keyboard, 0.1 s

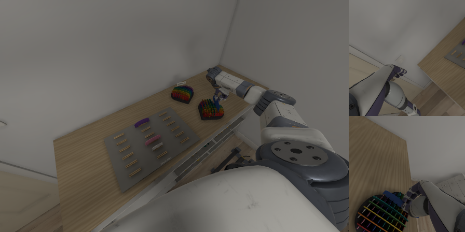R 307 560 619, -9 100 -1, 99 9 14, 0, tips 16 41 124, 22 53 122, 4 52 124, -10 41 67, -21 38 63. L -596 199 -29, 0 100 0, 44 0 -90, 96, tips 15 12 123, 21 -106 124, 4 -106 125, -13 -107 122, -28 -104 102. Base. Head -26 50. Camera 688, 0 77 64, 100 0 0

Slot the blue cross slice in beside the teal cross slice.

R> f2
